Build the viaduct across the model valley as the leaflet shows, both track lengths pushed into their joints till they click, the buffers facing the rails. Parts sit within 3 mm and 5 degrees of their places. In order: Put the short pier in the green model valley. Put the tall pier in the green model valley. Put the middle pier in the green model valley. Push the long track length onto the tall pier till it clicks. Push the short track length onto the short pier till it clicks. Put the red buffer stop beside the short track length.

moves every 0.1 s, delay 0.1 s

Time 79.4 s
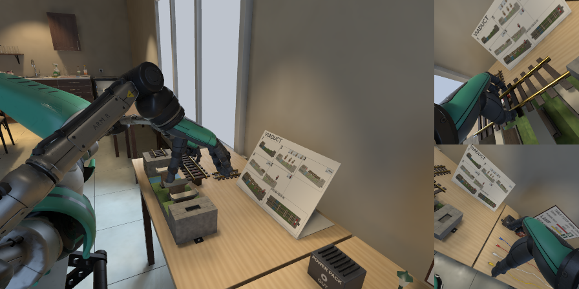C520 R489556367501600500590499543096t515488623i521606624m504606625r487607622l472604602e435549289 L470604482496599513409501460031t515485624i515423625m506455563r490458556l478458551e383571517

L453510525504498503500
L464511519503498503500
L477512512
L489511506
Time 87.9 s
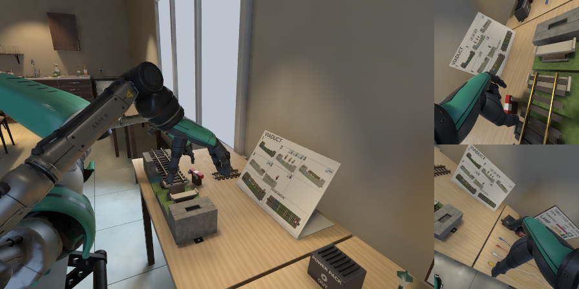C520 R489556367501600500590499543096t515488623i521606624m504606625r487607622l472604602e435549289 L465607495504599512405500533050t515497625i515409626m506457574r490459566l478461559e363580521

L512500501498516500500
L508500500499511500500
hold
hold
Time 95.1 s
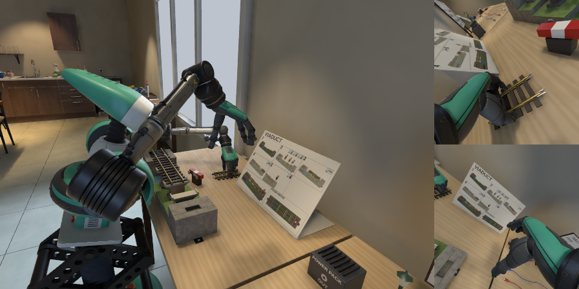C520 R510556417501600500590499543096t515488623i521606624m504606625r487607622l472604602e455549339 L514643537500600500467500595036t515489624i515420625m506457574r490459566l478461559e428594557

Lt500496500i500499500
Lt500496500i500499500
Lt500495500
Lt500499500i500502500
Lt501493499i501509499m500500499r500500499
Lt501486498i501516498m500500497r500500497l501500497
Lt501481497i502519497
Lm500500497r500500497
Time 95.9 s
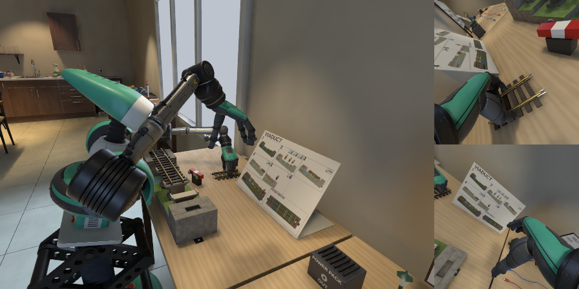C520 R510556417501600500590499543096t515488623i521606624m504606625r487607622l472604602e455549339 L514643537500600500467500595031t515485624i515422625m506457572r490459564l479461558e428594557

Lt501480497i502519497m500500497r500500497l501500498
Lm500500497l501500498
Lm500500497r500500497l500500498
Lm500500497l500500498
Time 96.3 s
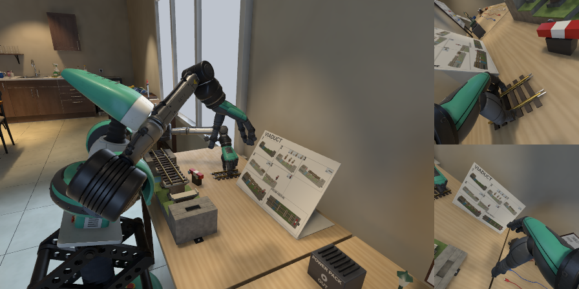C520 R510556417501600500590499543096t515488623i521606624m504606625r487607622l472604602e455549339 L514643537500600500467500595030t515484624i515422625m506457569r491460561l480461555e428594557

Lm500500497r499500497l500500498
L499494500
L499485499i502520496m500500497r500499498l500499498
L497471496500502500500e498486502
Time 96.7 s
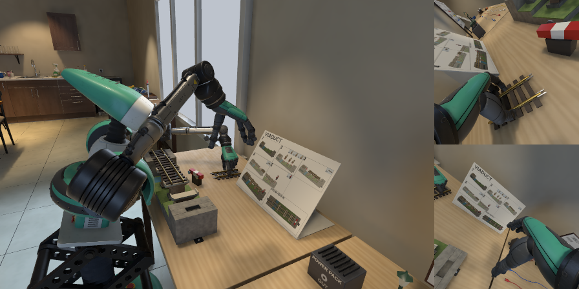C520 R510557417501600500590499543096t515488623i521606624m504606625r487607622l472604602e455549339 L514641537500600500468500595030t515484624i515422625m506456565r490460558l479460552e428593557

L492460490500505500500e497481503
L484455482500509500500m500499499r499499499l500499499e494481505
L477457473500513500500e492484505
L473463466500517500500
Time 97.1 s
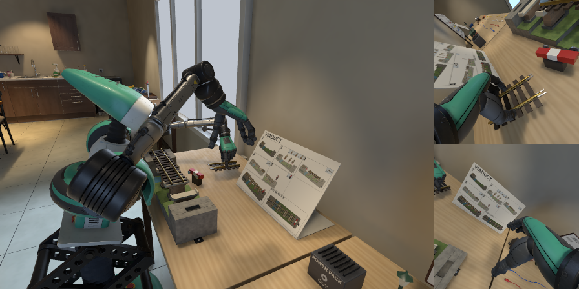C520 R510556417501600500590499543096t515488623i521606624m504606625r487607622l472604602e455549339 L510626532500600500476500597030t515484624i515422625m506456563r490458557l478459551e426587559

L470469461500519500500r500498499l500499500
L469476457500520501500
L470480455500521501500e503493498
L472482454500521501500e506493496
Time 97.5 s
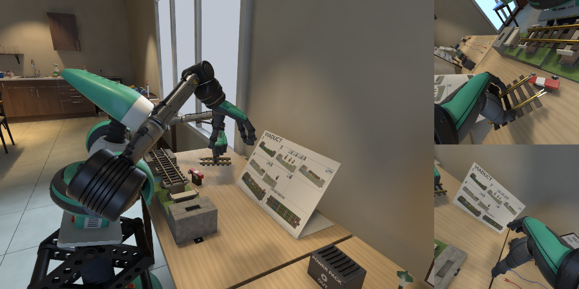C520 R509556417501600500590499543096t515488623i521606624m504606625r487607622l472604602e455549339 L498615516501600501502499600031t515484624i515422625m506456563r490457556l478458551e424584560

L474484452499520501500e511493493
L476485450499520501500e515495490
L478486449500521501500e519494486
L479489449500521501500e522495483
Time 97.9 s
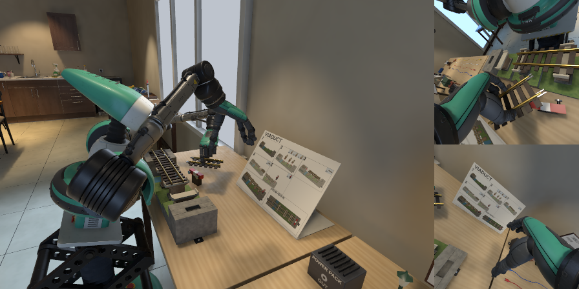C520 R510556417501600500590499543096t515488623i521606624m504606625r487607622l472604602e455549339 L487608497501600500530499595031t515484624i515422625m506456563r490457556l478458551e427581558

L482491449499520501500e524495480
L484493451499520500500
L486494453500520500500
L487495455500520500500
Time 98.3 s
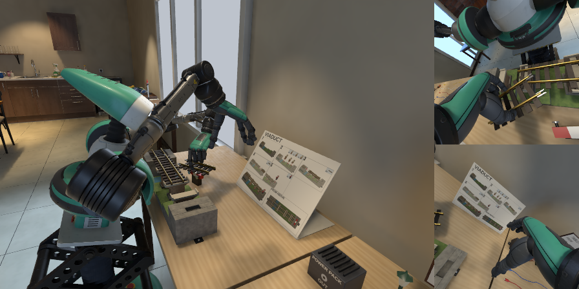C520 R510556417501600500590499543096t515488623i521606624m504606625r487607622l472604602e455549339 L480605477500600500556500583031t515484624i515422625m506456563r490457556l478458551e437579549

L488497456500520501500
L488499458500520500500e524495467
L489502460500520500500e521495467
L490507463499519500500e519499467
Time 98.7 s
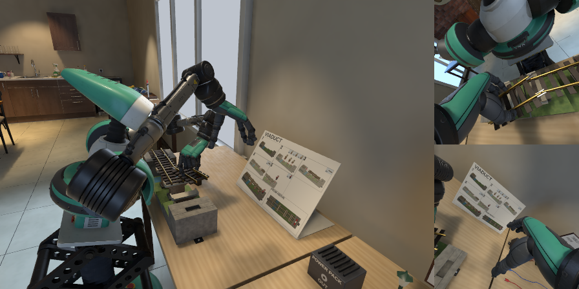C520 R510557417501600500590499543096t515488623i521606624m504606625r487607622l472604602e455549339 L475604460500600501577499564031t515484624i515422625m506456563r490457556l478458551e447577536

L491514465499518500500
L493518474500514500500
L496519486500508500500
L499515496
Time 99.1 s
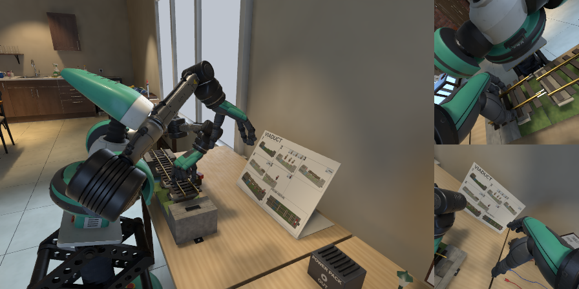C520 R510556417501600500590499543096t515488623i521606624m504606625r487607622l472604602e455549339 L471610447500600501590500544031t515484624i515422625m506456563r490457556l478458551e453578524

L499509499
L499503500
L499500500500500500500
hold
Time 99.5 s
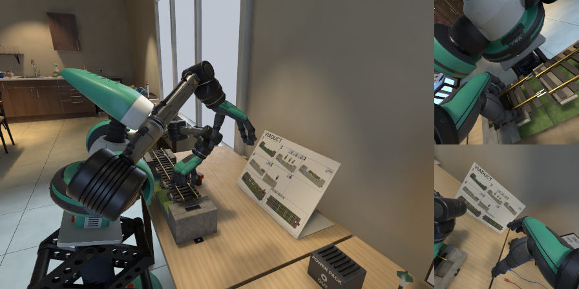C520 R510556417501600500590499543096t515488623i521606624m504606625r487607622l472604602e455549339 L471613447500600500590500544031t515484624i515422625m506456563r490457556l478458551e454581523

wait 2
L501504501499500500500
L501508502
L500510503499500500500
L500508503
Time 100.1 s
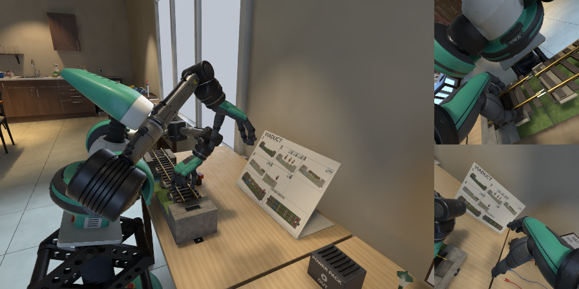C520 R510556417501600500590499543096t515488623i521606624m504606625r487607622l472604602e455549339 L471615447500600499590500543031t515484624i515422625m506456563r490457556l478458551e454582523

L500505502e499499503
L499502501
L498500502
L498499503
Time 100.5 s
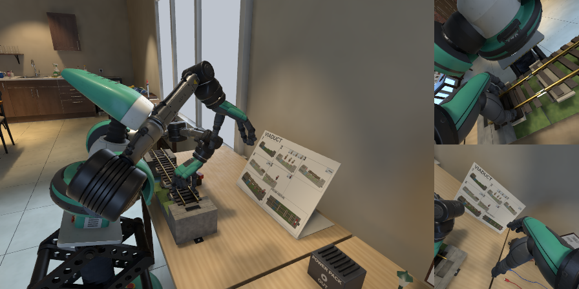C520 R510557417501600500590499543096t515488623i521606624m504606625r487607622l472604602e455549339 L471617448500600499590501543031t515484624i515422625m506456563r490457556l478458551e453583525

L497499505
L497500505
L498500504
hold
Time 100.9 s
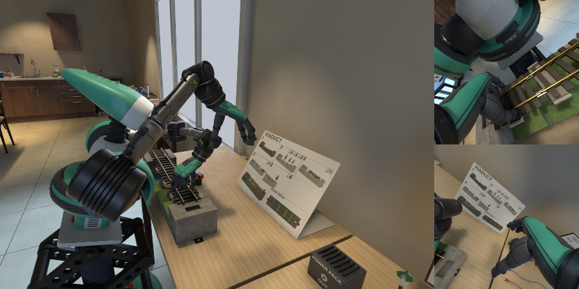C520 R510556417501600500590499543096t515488623i521606624m504606625r487607622l472604602e455549339 L470617450500600499590501544031t515484624i515422625m506456563r490457556l478458551e453583527

hold
hold
L499499501t502470493i503529493r500501501
L498499503t503461487i505538487
L497500505t504460487i506539487
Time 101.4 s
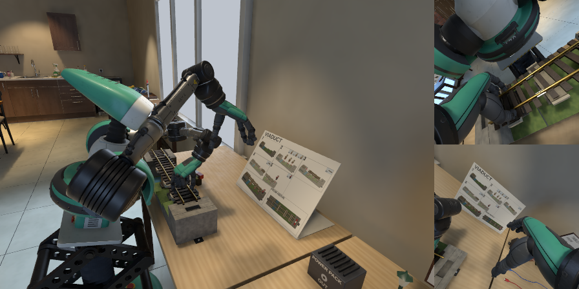C520 R510556417501600500590499543096t515488623i521606624m504606625r487607622l472604602e455549339 L470617450500600499590501543030t514484624i514422625m506456563r490457556l478458551e453583527

L497500506t505459486i507540486r500499499
L496500507
L495500509
L495500510
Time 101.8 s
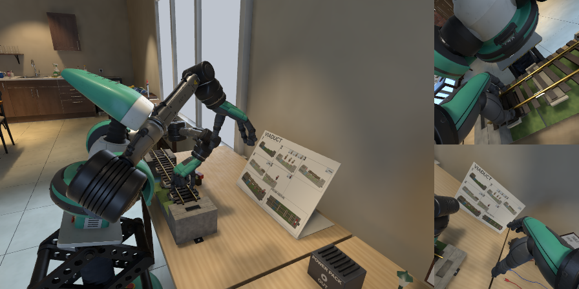C520 R510557416501600501590499543096t515488623i521606624m504606625r487607622l472604602e455549339 L469617451500600498590501544029t511483624i513422625m506456563r490457556l478458551e452584529

L495500512500501500500
L494500513
L498499502500501500500
L499499502
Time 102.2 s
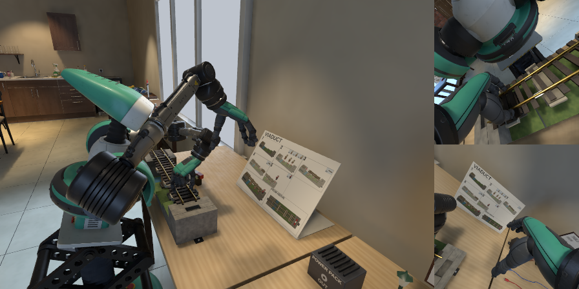C520 R510557416500600501590499543096t515488623i521606624m504606625r487607622l472604602e455549339 L469618451501600497589501545029t510482624i513421625m506456563r490457556l478458551e451584531

hold
hold
hold
hold
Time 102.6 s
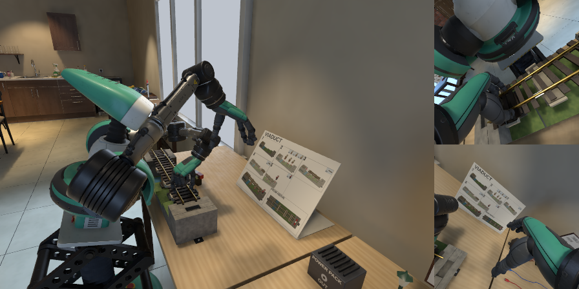C520 R510557417501600501590499543096t515488623i521606624m504606625r487607622l472604602e455549339 L470617451500600497589501545029t511483624i513422625m506456563r490457556l478458551e451584529

L499499501502503501500
L501500498502504501500t505469492i505532492
Lt501489499i502511499
Lt498500500i500499500
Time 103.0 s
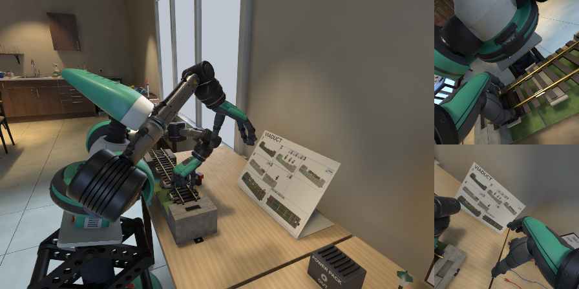C520 R510556417501600500590499543096t515488623i521606624m504606625r487607622l472604602e455549339 L470617451499600499590501543029t513483624i514422625m506456563r490457556l478458551e452584527

Lt497501500
L500500500t498501500i500498500
Lt498502499i500498500
Lt498507499i500495500m500500502r500501501l500501501
Lt499510499i501492500m500501506r500501502
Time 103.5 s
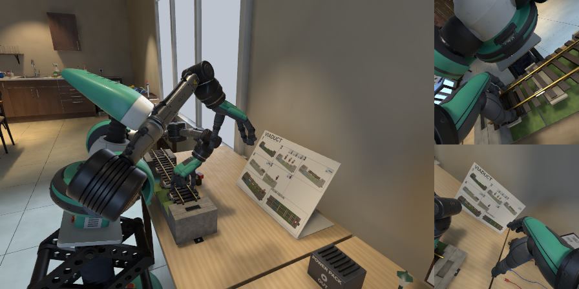C520 R510556417501600500590499543096t515488623i521606624m504606625r487607622l472604602e455549339 L470617451499600499591501542033t513485624i513419625m506456563r490457556l478458551e453584527

Lt501509500i502492500m500502507r500502506l501502505
Lt501507500i502494500m500501507r500501504l501501503
Lt501501501i501500500m500500506r500502508l501501507
Lt501493500i501505500r500501505
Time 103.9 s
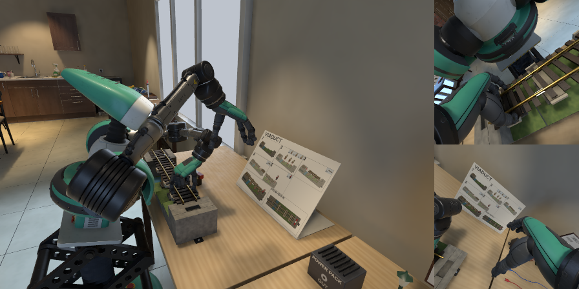C520 R510556417501600500590499543096t515488623i521606624m504606625r487607622l472604602e455549339 L470617450499600499591501542044t514494624i515412625m506457571r490459561l479460555e453584527

Lt501482499i501516499m500499500r500500502l500500502
Lt502471496i502527497m500500497r500500497l500500497
L499499500t502473495i503529495l501500497
L499494500t502482497i502517498m500500497r500500497l501499498
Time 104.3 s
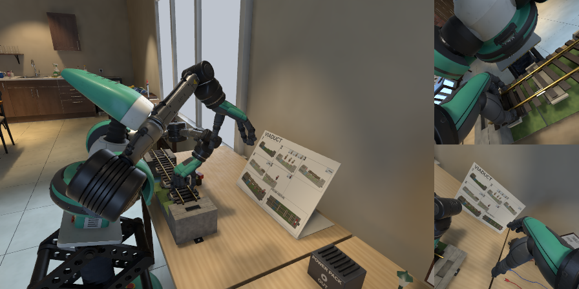C520 R510556417501600500590499543096t515488623i521606624m504606625r487607622l472604602e455549339 L470617450500600499591501542030t515484624i515421625m506456572r490459564l479460558e453584527

L499489500t501485498i501513499m500500497r500500497l501499498
L499486500t501489499i501509499m500500497l500500498
L499484500t500492499i500506499m500500497r500500497l500500498
L500492500t499508501i499494501m500500506r500500502l500501502
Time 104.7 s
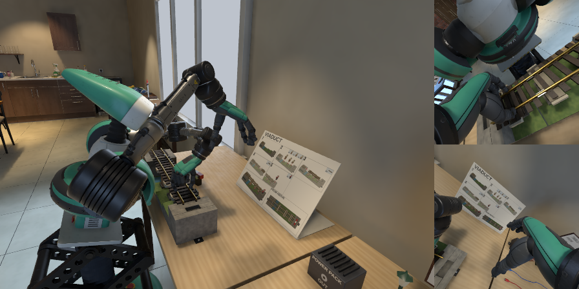C520 R510556417501600500590499543096t515488623i521606624m504606625r487607622l472604602e455549339 L470614450499600499591501542018t515476623i516429625m506457568r490460560l479460554e453583526

Lt499515501i499488501
Lt500514501i500489501
Lr500500502l500500502
Li500497500r500500502
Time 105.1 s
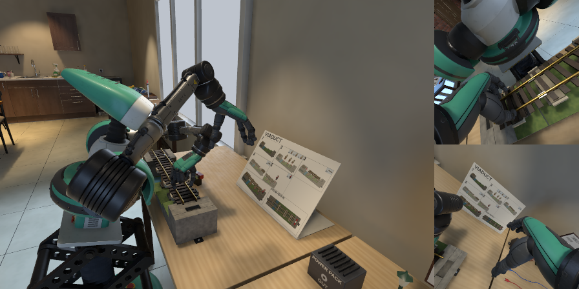C520 R510557417501600500590499543096t515488623i521606624m504606625r487607622l472604602e455549339 L470612450500600499591501542034t515487624i515419626m506457574r491460562l479461556e453582526

Ll500500502
Lr500500502l500500502
L500500499r500500502
hold
hold
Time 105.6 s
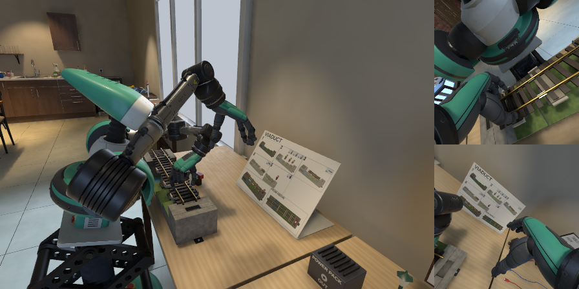C520 R510556417501600500590499543096t515488623i521606624m504606625r487607622l472604602e455549339 L470612450500600499591501542039t515490625i515416626m506457574r491460565l479461559e453582526

hold
Lt500501500i500499500m500500501
Lt500505501i502493501m499499512
Lt500513500i505486500m498486534
Lt500518499i506485499m499463546
Lt500516498i506486498m501443537
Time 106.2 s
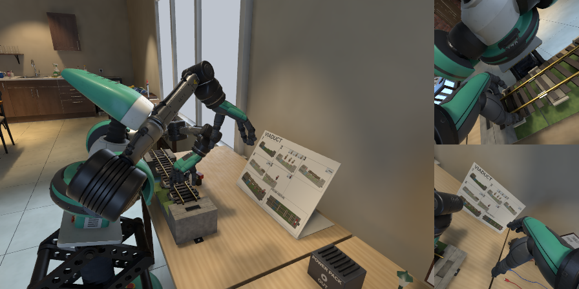C520 R510556417501600500590499543096t515488623i521606624m504606625r487607622l472604602e455549339 L470612450500600499591501542049t515496625i517409626m505456589r491460566l479461559e453582526

Lt500510498i505491498m502456517
Li503495499m502474502
Lm500488500
Lm500493500
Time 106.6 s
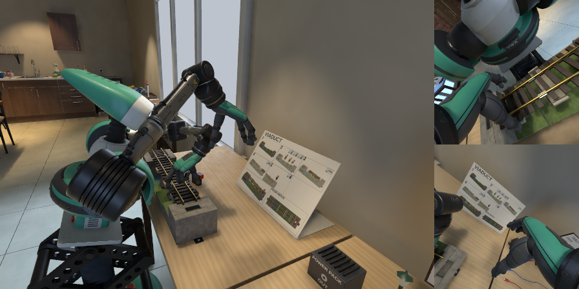C520 R510556417501600500590499543096t515488623i521606624m504606625r487607622l472604602e455549339 L470612450500600499591501542096t515512623i524395624m506401626r491460566l479461559e453582526

hold
L500499500500498500500t500499501i500502501m500501500
L500498502500494500500e496495507
L500496505500489499500t500497501i500503501m500503500
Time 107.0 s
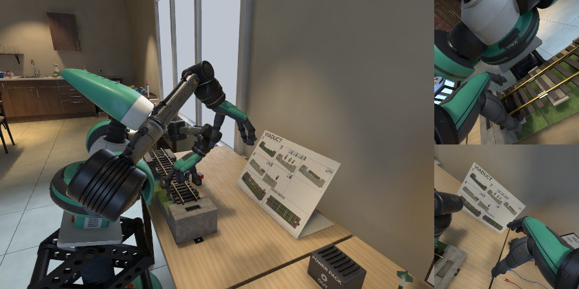C520 R510556417501600500590499543096t515488623i521606624m504606625r487607622l472604602e455549339 L470612450500600499591501543096t515512623i524394624m506394626r491460566l479461559e453582526

L500494508501484499500
L501494509500481500500t500496501i500503501m500502500
L502493509500479500500t500495501
L501493509500479500500t500499500i500501500m500500499
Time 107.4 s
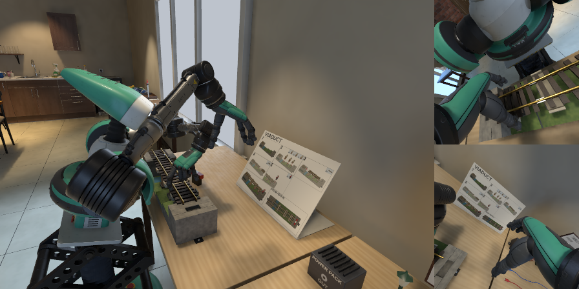C520 R509556417501600500590499543096t515488623i521606624m504606625r487607622l472604602e455549339 L470611453500600500580500560096t515509624i524397625m506397626r491460566l479461559e450580532

L501493509500479500500t500498500i500502500m500501500
L501494509500480500500t500487502i500504501m500506500r499500498l500500499e484494521
L501494510500480500500t500498500i500501500m500504500r499500500l500500501
L501494510500480500500t500499500i500503500m500505500
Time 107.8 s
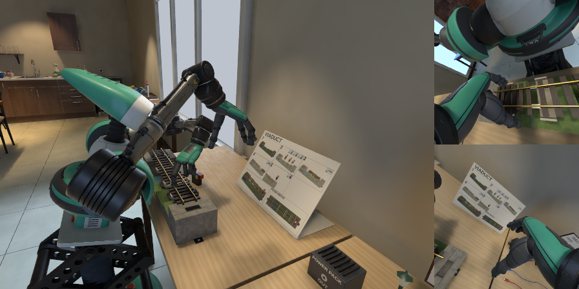C520 R510557417501600500590499543096t515488623i521606624m504606625r487607622l472604602e455549339 L471608457500600500556500583084t515500626i524401626m506401625r490460565l478461559e443578543

L501493509500479499500i500502499
L501494509500479499500t500499499i500502499m500504500
L501494509500480500500i500503499e482492516
L501494510500480500500t500492501i500504501m500505500r500500499l501500499
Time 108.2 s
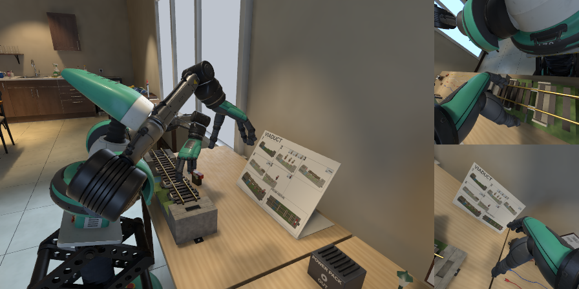C520 R510556417501600500590499543096t515488623i521606624m504606625r487607622l472604602e455549339 L472606460501600500533499594083t515502625i524404626m506404625r490460566l478461560e438577548

L501494510500480500500t499500500i500501500m500501500r501500500l501500500
L501495510500479500500t500499500i500501500m500501500
L501495510500479500500t500489500i500506500m500505500r500500499l500500499
L501495510500480500500t500500499i500502500m500503500r500500501l500501500
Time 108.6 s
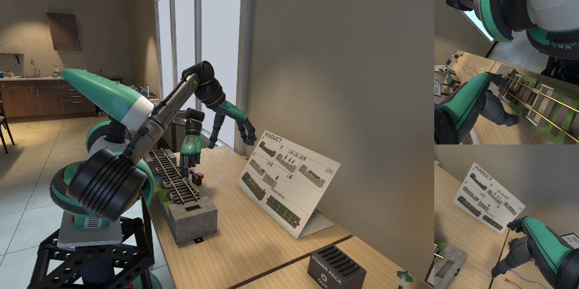C520 R510556417501600500590499543096t515488623i521606624m504606625r487607622l472604602e455549339 L472603464501600501505499600076t515499625i524407626m506407625r490460566l479461560e430574554

L501495510500480500500t500501500m500501500e480488510
L501496510500480499500t500492500i500506500m500506500r500500499l500500499e480489509
L501496511500479499500t500498500i500502500m500503500r499500500l500499500e481489507
L501496512500479500500t500498500i500504500m500504500
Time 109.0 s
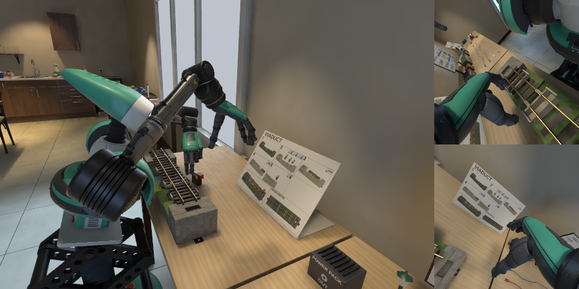C520 R510556417501600500590499543096t515488623i521606624m504606625r487607622l472604602e455549339 L473602469501600501476500597069t515495625i524410626m506411625r490460566l479461559e422570559

L502497512500480500500t500499500i500502500m500503500r500500501
L502496512501480500500t500502500i500499500m500501500
L501497512501480500500t500498500i500503500m500502500
L501498512500479500500t500492499i500504499m500505499r500500499l500500499
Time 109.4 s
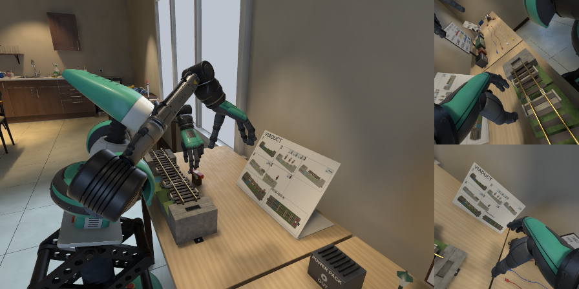C520 R510556417501600500590499543096t515488623i521606624m504606625r487607622l472604602e455549339 L474600474500600501446499584061t515491625i524414626m506416625r490460566l478460560e414566562

L501499513500479499500t500502500i500499500m500501500r500500499l500501500
L502499514501480499500t500499500i500502500m500503500r500500501
L502499514501480500500t500494499i500504500m500503500r500500501l501500500e487490501
L501500514500480500500t501483498i500510499m500507499r500499498l501499498
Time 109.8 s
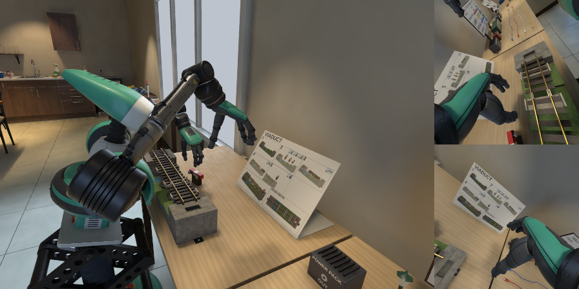C520 R509556417501600500590499543096t515488623i521606624m504606625r487607622l472604602e455549339 L475600479501600501427500568058t515490625i524415626m506418625r490460565l478461559e409565563

L501500514500479500500t500500499i500502500m500502500r500499500l501500500
L501501515500479500500t500501500i500503500m500502500l500500501
L502501515501479500500t500497500i500503500m500502500r500501500l500501500
L501502515501480500500t500501500i500501500m500500501r500501500l499500500
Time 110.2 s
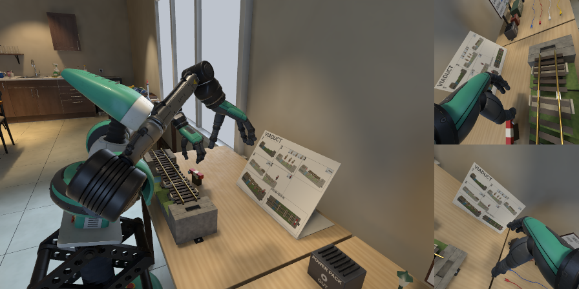C520 R509556417501600500590499543096t515488623i521606624m504606625r487607622l472604602e455549339 L475600485500600501410500544046t515483624i524422625m506423625r490459566l479461559e405562564

L501502516501480500500t500497500i500502500m500502500l500500501
L501502517500480500500t499502500m501500500r500500501l500500501
L501503517500479499500t500500501m500501500e495495499
L501504517500479500500e496493498
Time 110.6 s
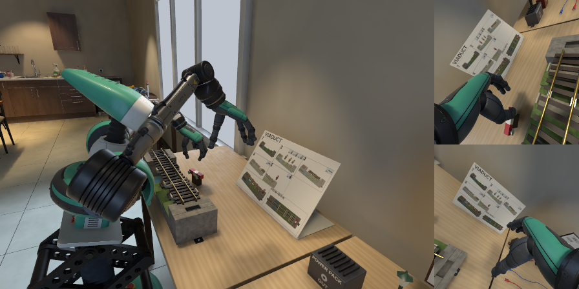C520 R509556417501600500590499543096t515488623i521606624m504606625r487607622l472604602e455549339 L476601491500600501401500517041t515481624i524425625m506425625r490460566l478461560e403561564

L501504517501480500500
L501504517501480500500
L500506517501480500500
L500507518500479500500
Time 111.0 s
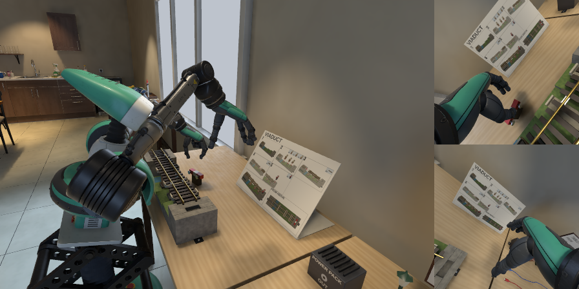C520 R509556417501600500590499543096t515488623i521606624m504606625r487607622l472604602e455549339 L477603498500600501401500488041t515481625i524425625m506425625r490460566l478461560e401559564

L501508518500479500500
L501510518500479500500
L501514518501480500500
L500520518501481500500e505500499
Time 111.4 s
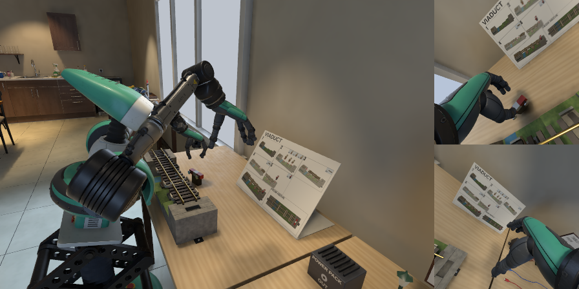C520 R509556417501600500590499543096t515488623i521606624m504606625r487607622l472604602e455549339 L477606505500600500409500459041t515481625i524425625m506425625r490460566l478461560e402559563

L500528516501482500500e508502499
L500532513501486499500e507505501
L500529508500492500500e506508502
L500520503500497500500e505508502
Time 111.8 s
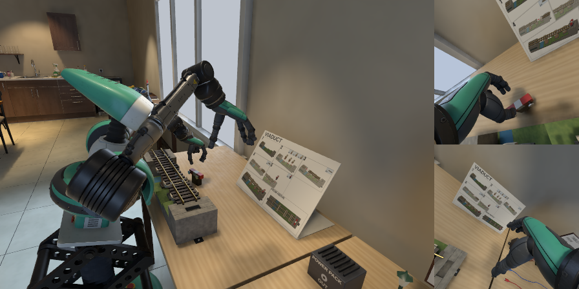C520 R509556417501600500590499543096t515488623i521606624m504606625r487607622l472604602e455549339 L477616512500600501421500438041t515481625i524425625m506425625r490460566l478461560e405560563

L500511501e503505501
L500505500
hold
hold
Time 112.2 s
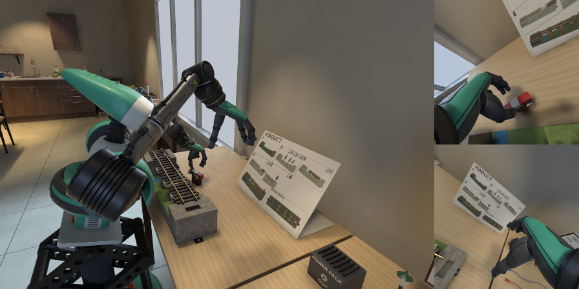C520 R509557417501600500590499543096t515488623i521606624m504606625r487607622l472604602e455549339 L477623513500600501423500436041t515481625i524425625m506425625r490460566l478461560e406562564

hold
L498507498500499500500
L497515497t500497500i500502500m500503500
L497520498500499500500t500496499i500501500m500502499r500500499
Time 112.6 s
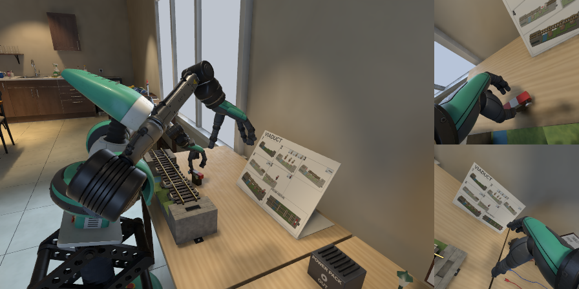C520 R509556417501600500590499543096t515488623i521606624m504606625r487607622l472604602e455549339 L477624512500600501423500436041t515481625i524425625m506425625r490460566l478461560e407562563

L499518499t500490498i500504500m500504499r500499498l501499498
L500512500t500498500i500501500m500501500r500499500l501500500
Lt500494499i500503500m500503500r500500499l500500499
Lt500504501i500500501m500499501r500500501l500500501
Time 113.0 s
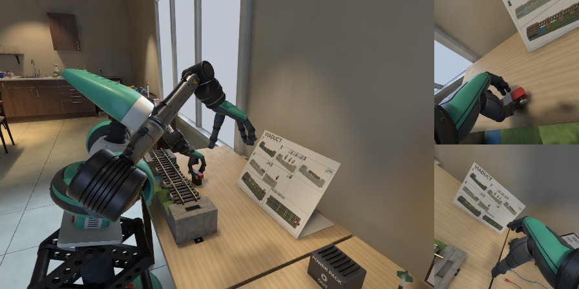C520 R510556417501600500590499543096t515488623i521606624m504606625r487607622l472604602e455549339 L477631512500600501424500435031t515475624i524428625m506428625r490459565l479461559e409565564

Lt500500501i500502500m500502500
Lt500498501i500505500m500504501
Li500506500m500505500
Lt500494500i500505500m500505500
Lt500495500i500506500m500506500
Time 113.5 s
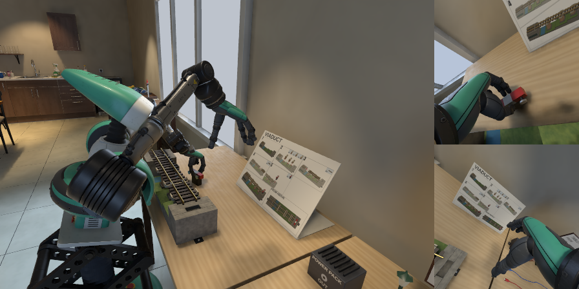C520 R510556417501600500590499543096t515488623i521606624m504606625r487607622l472604602e455549339 L477631512500600501424500435025t515473625i524433626m506432626r490459566l479461560e409565564

Lt500495500i500506500
Lt500495500i500506500m500505500
Lt500496499i500502499m500502499
Lt501489496i499504498m500504498r500500498l500500498
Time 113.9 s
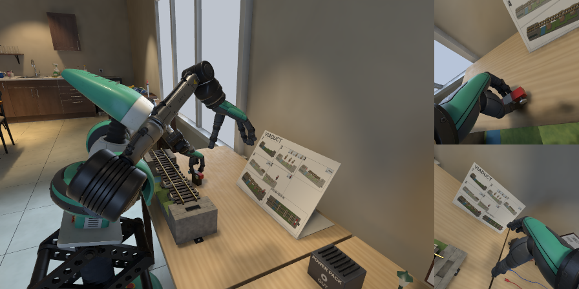C520 R509556417501600500590499543096t515488623i521606624m504606625r487607622l472604602e455549339 L477630512500600501424500435017t515470625i524438626m506437626r490459566l479461560e409565564

Lt501482494i499507497m500506497r500500497
Lt501481493i499509497m500508496l501500497
Lt501482494r500500497
Li498509497r500500497l501499498
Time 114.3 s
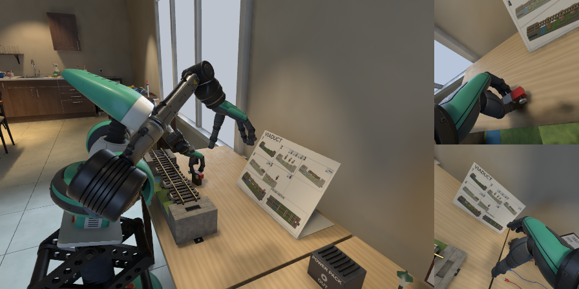C520 R510556417501600500590499543096t515488623i521606624m504606625r487607622l472604602e455549339 L477631512500600501424500435015t515468624i524438625m506438625r490460563l479461558e409565564

Ll500500498
Lr500500497l500500498
hold
L499494500r500500497l500499498
